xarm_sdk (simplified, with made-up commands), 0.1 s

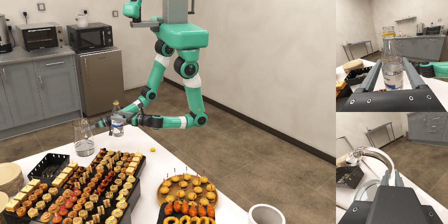R 541 -148 96, 93 -12 -35, -25 -90 -37, 15. L 345 59 281, 79 -61 -3, -61 -79 0, 60. Base. Camera 447 1466 994, -24 -86 -45, -96 27 1
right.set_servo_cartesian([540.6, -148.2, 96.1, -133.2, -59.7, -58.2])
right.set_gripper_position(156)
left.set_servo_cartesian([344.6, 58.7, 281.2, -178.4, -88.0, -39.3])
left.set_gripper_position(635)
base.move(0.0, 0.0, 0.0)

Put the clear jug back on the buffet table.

right.set_servo_cartesian([541.8, -147.5, 99.1, -131.9, -59.0, -59.4])
right.set_gripper_position(1)
left.set_servo_cartesian([346.7, 59.2, 282.2, -177.7, -88.1, -40.0])
left.set_gripper_position(606)
